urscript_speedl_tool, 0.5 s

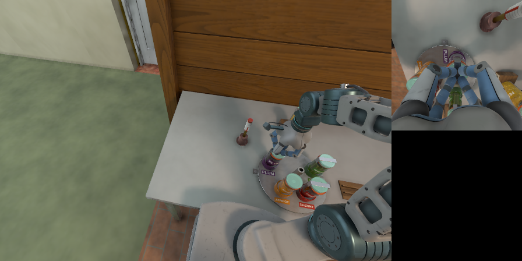R 335 616 337, 0 100 0, 82 0 58, 10, tips 0 -13 156, 18 0 156, 0 16 155, -14 0 155. Base. Camera 758, 0 82 57, 100 0 0

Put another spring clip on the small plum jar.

speedl(in_tool([0.000, 0.000, 0.000, 0.00, 0.00, 0.00]), a=5)
rq_move(215)
set_thumb([0.000, -0.032, 0.009])
set_index([0.032, 0.000, 0.016])
set_middle([0.000, 0.034, 0.014])
set_ring([-0.037, 0.000, 0.015])
set_base([0.000, 0.000, 0.000])
